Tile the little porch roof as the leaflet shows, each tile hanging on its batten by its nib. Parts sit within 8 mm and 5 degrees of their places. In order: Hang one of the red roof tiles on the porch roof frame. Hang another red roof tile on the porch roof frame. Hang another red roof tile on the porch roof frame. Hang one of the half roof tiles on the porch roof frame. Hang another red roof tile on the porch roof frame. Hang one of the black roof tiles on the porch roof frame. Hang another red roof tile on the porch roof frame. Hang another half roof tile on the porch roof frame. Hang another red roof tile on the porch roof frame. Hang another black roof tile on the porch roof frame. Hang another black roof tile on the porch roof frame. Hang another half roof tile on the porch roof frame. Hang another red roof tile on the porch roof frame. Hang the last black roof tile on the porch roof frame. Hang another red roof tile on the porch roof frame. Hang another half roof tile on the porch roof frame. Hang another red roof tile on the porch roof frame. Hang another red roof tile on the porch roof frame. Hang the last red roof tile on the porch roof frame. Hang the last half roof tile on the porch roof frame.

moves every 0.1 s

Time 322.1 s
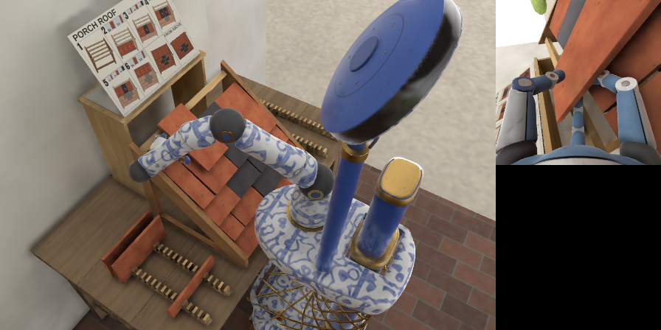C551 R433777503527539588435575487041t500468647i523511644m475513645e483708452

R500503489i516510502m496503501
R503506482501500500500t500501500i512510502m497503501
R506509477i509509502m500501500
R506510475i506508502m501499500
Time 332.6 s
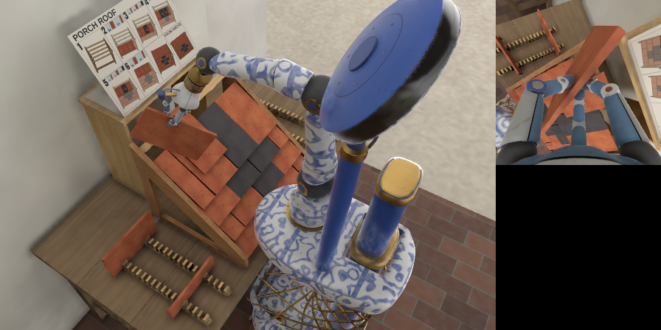C551 R437735484446584496492500600004t500484646i504505646m494505644e542678448

R532501540500520499500
R532501540500520499500
R532500539500520499500
R532500539501519500500
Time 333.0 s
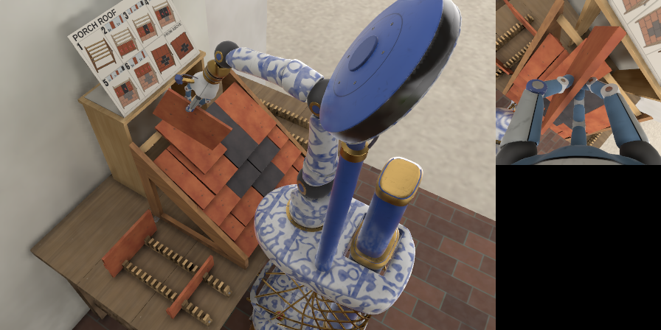C551 R451736504448584513525501597004t500484646i504505646m494505644e545677444

R532502540501519500500
R530505539500519499500
R524512534500516499500
R517518527500513500500
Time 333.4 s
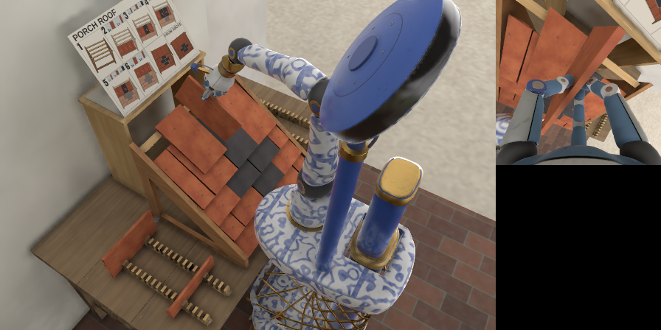C551 R463740520453585525548500588004t500484646i504505646m494505644e546677444

R509518517500508500500
R503514509500504500500
R500507503
hold
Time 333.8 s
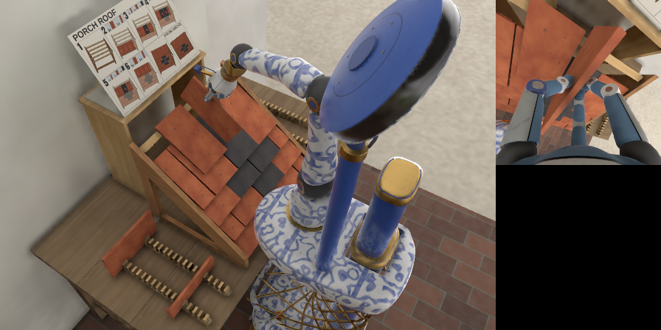C551 R464746524454585528553501585004t500484646i504505646m494505644e545677447

hold
hold
R501498500
R500499501
